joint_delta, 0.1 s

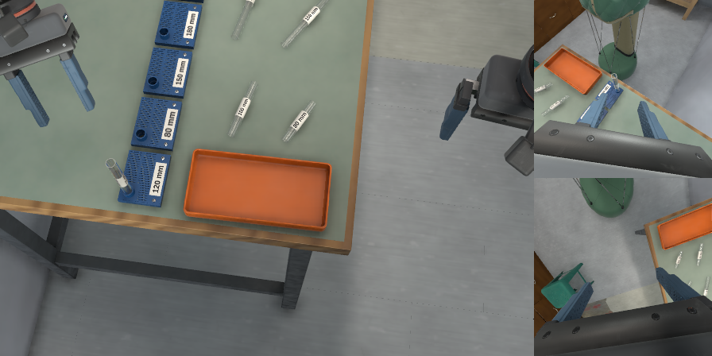R joints 117 28 -83 116 120 -97 91, 542 38 1131, 0 0 -100, 0 100 0, 110. L joints 5 111 -5 108 143 -104 46, 494 565 1027, -46 -43 -78, -52 84 -16, 54. Torso joints 492. Camera 212 216 1744, 34 9 -94, 26 -97 0

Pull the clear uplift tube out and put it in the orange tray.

L477494482489547500537496
